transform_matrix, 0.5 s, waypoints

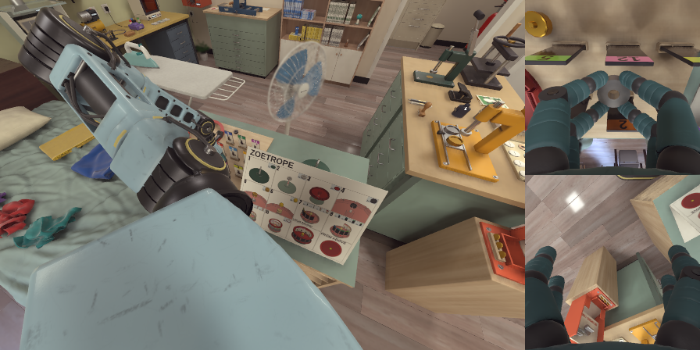R 418 -215 404, 0 0 -100, 0 100 0, 112, tips 19 -66 131, 19 66 131, -19 66 131, -19 -66 131. L 164 568 88, 0 1 -100, 57 -82 0, 10, tips 19 14 130, 19 -12 131, -19 -11 131, -19 14 131. Base. Head 59 54. Camera 90 64 670, 31 50 -81, 85 -52 0
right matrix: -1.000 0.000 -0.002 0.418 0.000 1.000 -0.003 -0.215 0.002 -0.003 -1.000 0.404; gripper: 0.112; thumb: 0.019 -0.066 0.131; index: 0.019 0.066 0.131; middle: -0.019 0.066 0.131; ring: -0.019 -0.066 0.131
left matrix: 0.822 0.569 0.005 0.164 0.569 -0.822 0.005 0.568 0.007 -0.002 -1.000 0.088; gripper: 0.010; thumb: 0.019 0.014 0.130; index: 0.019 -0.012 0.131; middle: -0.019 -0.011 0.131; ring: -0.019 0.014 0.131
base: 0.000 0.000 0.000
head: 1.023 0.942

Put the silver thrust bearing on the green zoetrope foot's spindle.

right matrix: -1.000 0.000 -0.001 0.418 0.000 1.000 -0.002 -0.215 0.001 -0.002 -1.000 0.404
left matrix: 0.876 0.482 0.003 0.241 0.482 -0.876 0.005 0.570 0.005 -0.003 -1.000 0.145; gripper: 0.000; thumb: 0.019 0.008 0.129; index: 0.019 -0.002 0.127; middle: -0.019 -0.002 0.127; ring: -0.019 0.004 0.127
head: 1.021 0.941
